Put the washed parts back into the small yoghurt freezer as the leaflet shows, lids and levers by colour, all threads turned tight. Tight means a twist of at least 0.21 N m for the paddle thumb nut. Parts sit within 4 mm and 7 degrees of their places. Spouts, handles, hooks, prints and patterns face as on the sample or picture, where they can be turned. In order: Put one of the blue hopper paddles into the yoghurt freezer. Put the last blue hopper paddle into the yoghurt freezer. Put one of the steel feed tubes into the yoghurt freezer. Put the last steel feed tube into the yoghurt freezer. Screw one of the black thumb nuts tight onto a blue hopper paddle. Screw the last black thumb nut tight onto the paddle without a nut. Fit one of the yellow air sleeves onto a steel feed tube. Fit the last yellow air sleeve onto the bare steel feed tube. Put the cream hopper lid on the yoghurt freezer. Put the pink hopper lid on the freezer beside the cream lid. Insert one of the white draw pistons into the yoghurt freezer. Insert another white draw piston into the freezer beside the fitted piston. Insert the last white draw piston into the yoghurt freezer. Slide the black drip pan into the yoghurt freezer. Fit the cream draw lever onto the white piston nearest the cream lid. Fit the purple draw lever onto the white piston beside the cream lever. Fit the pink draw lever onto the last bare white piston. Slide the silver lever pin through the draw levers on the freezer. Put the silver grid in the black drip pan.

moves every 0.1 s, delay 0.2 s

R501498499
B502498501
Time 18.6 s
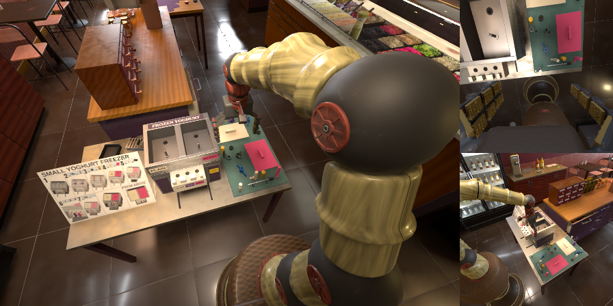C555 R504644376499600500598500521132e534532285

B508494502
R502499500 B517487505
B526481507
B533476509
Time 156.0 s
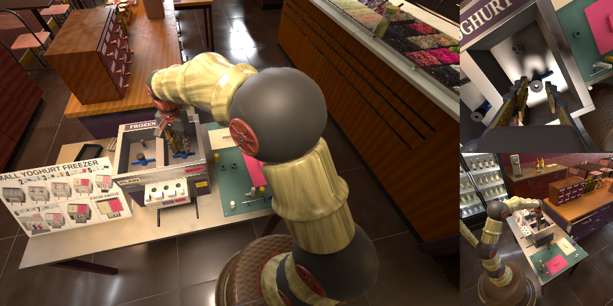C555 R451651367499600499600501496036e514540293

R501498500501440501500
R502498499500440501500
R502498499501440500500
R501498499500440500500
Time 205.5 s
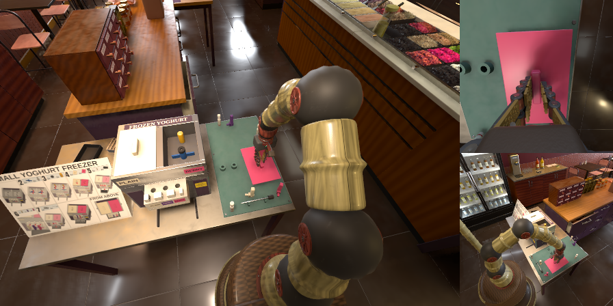C555 R534699387500600501597500524017e539552315

R470451495
R470451496
R469451495500501500500
R469451494500502500500
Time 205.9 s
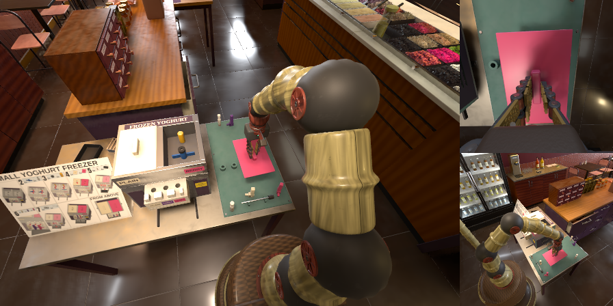C555 R522679385500600501597500524017e536544304

R470449495
R472449495499501501500
R472449496
R470452495499501501500
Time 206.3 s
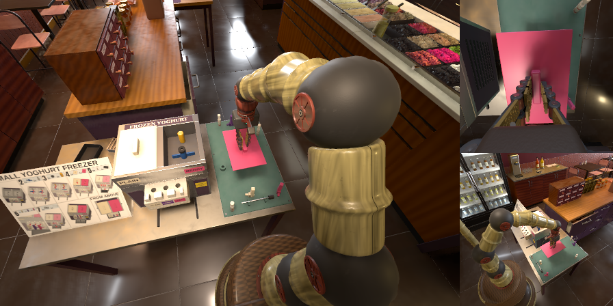C555 R510660383500600501597500522017e533538295

R465454495
R461459494
R456465492
R453472491
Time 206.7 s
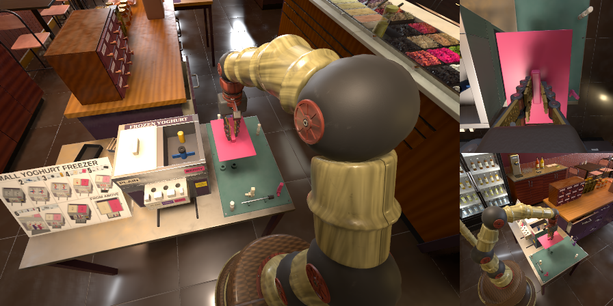C555 R496642381500600500598500522017e531535289

R449479490
R447485490500501501500
R446491489
R446495489
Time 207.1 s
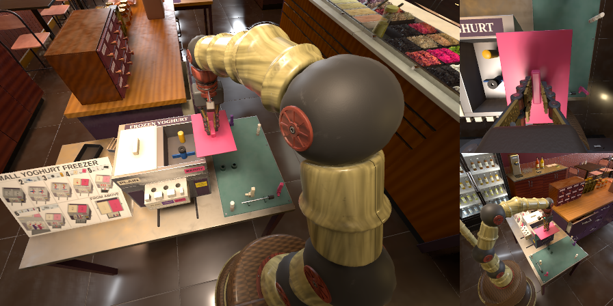C555 R476634378500600500598500521017e525535289

R448500489
R452505490
R468512492
R484515495
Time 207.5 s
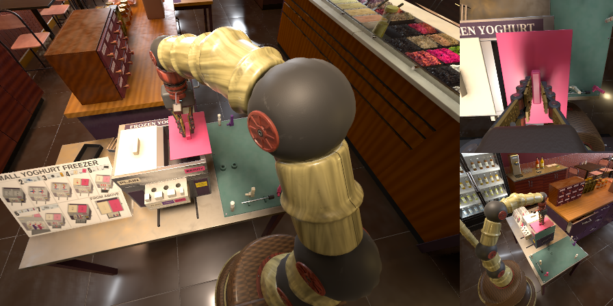C555 R455634373500600500598500521017e517538292

R497511498
hold
hold
hold
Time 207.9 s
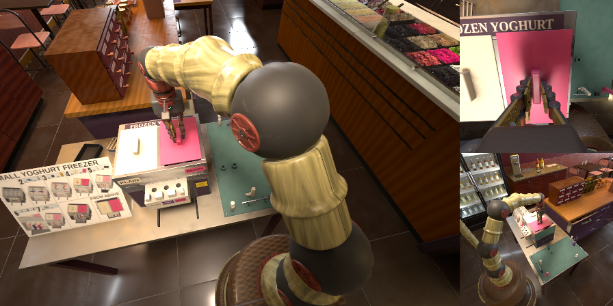C555 R450639372499600500598501521017e514539293

hold
hold
hold
R503498499
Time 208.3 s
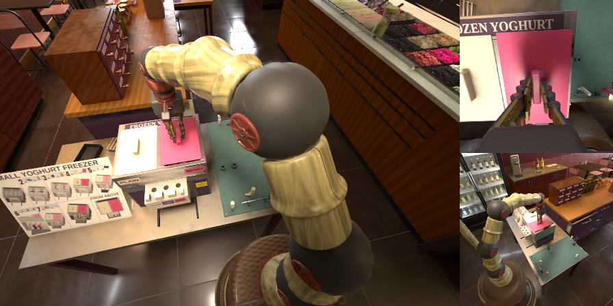C555 R450639372499600500598501521017e514539294

hold
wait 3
R501500499
R501502499
R501503499500499500500
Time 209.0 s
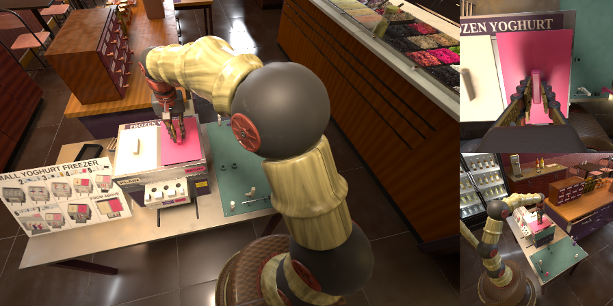C555 R450639372499600500598501521017e514539294

R501503500
R501503500
R501503499
R501503499
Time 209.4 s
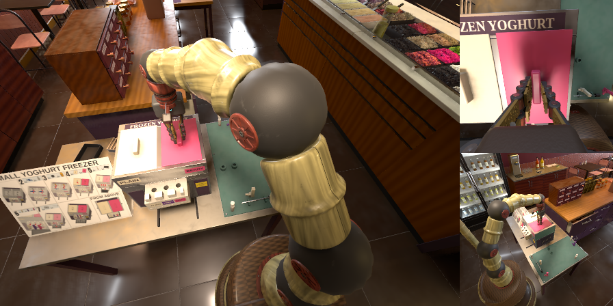C555 R450641372499600500598501522017e514540294

R502503499
R502501499
hold
hold
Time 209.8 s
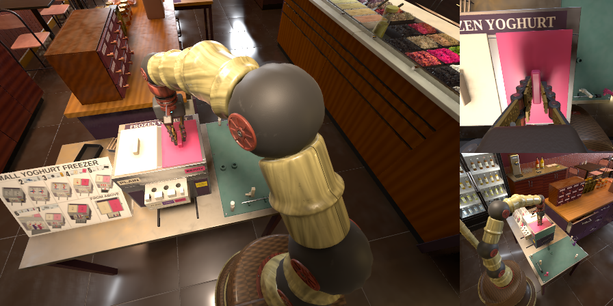C555 R450643372499600500598501522017e514540295

R501500499500500500510
hold
hold
hold
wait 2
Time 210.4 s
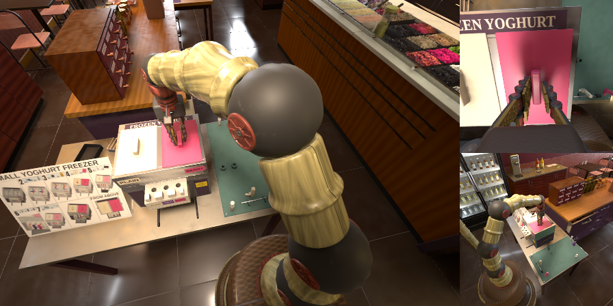C555 R450643372499600500598501522028e513540295

hold
hold
R501486499500500500505
R504474498
R518469493
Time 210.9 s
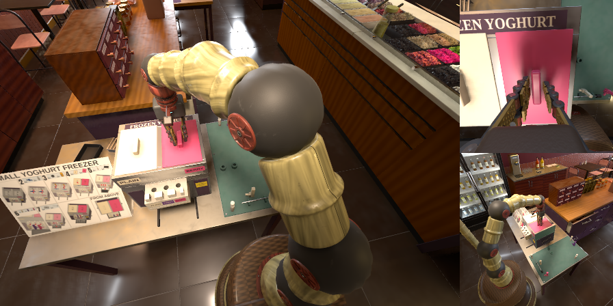C555 R450642372499600499598501522027e514540294

R535476487
R547484481
R551491479500501500500
R551500477
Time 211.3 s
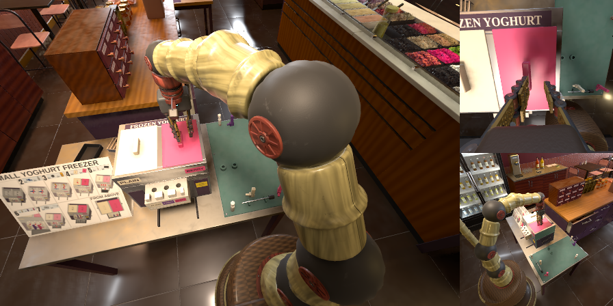C555 R461632368499600500598501522033e522535286

R549506475
R546515473
R542522473
R535531472
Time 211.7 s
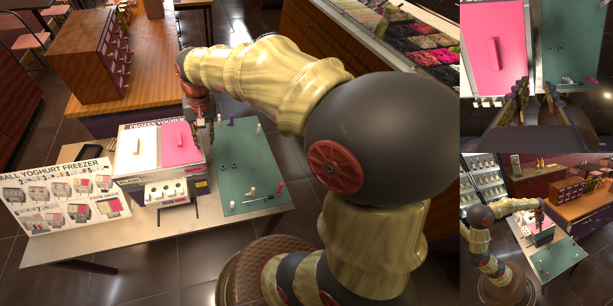C554 R482636358498600500598501521033e533531274

R529537473
R523542473
R518545474
R515546474
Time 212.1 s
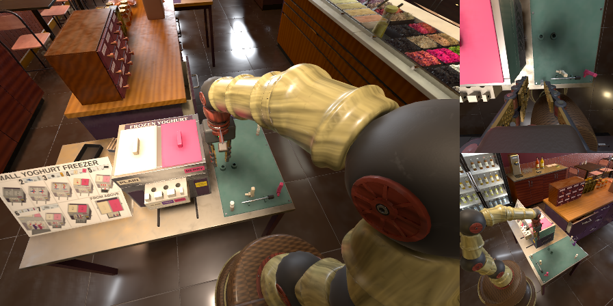C554 R492650349499600500598501521032e537531268

R513546474
R512546474
R512546475
R511545476
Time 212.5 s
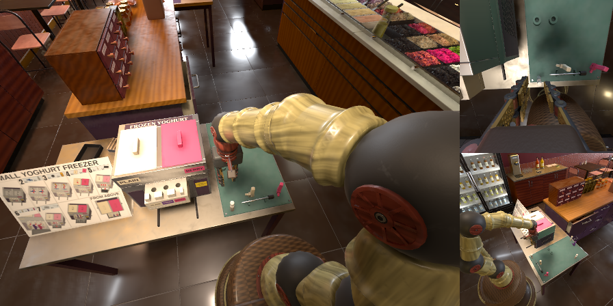C554 R498672338500600500598500521033e537534269

R510543480
R507536486
R504526493
R502513497
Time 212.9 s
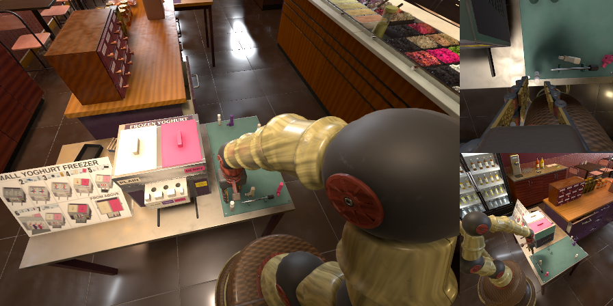C554 R501687331500600500598500521032e534537274

hold
R501499499
hold
hold
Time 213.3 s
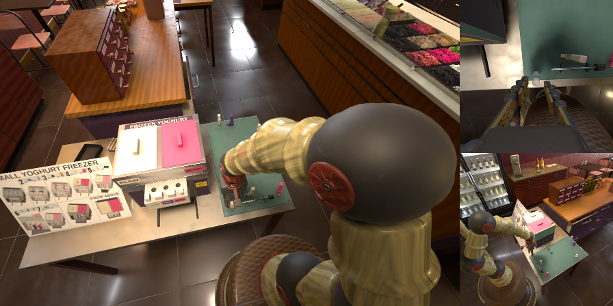C554 R501691331500600500598500521032e533538276

hold
R501505500
R501511500
R501515499
R501512499
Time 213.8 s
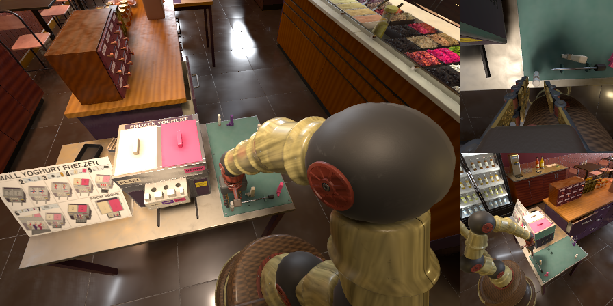C554 R501693331500600500598500521033e531539279

R501507499
hold
hold
R501498499
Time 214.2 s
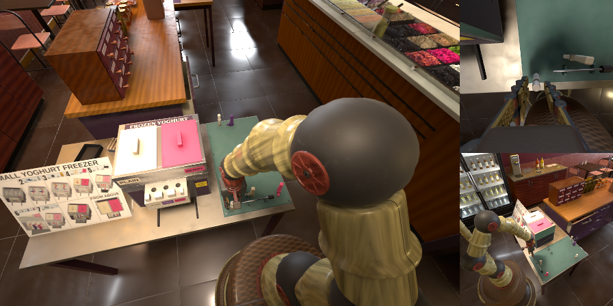C554 R501697331500600500598500521032e530541281

hold
R501498499501500500468
hold
hold
hold
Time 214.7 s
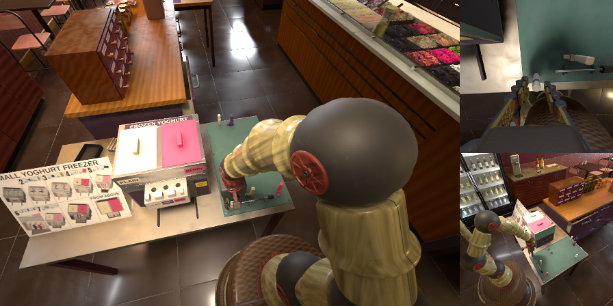C554 R501697331500600501598500521032e530541281

hold
hold
hold
hold
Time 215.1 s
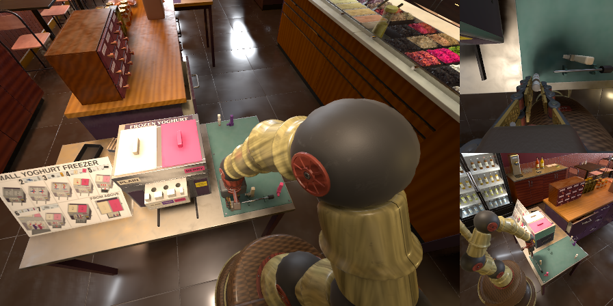C554 R501697331500600501598500521016e530541281

hold
hold
hold
hold
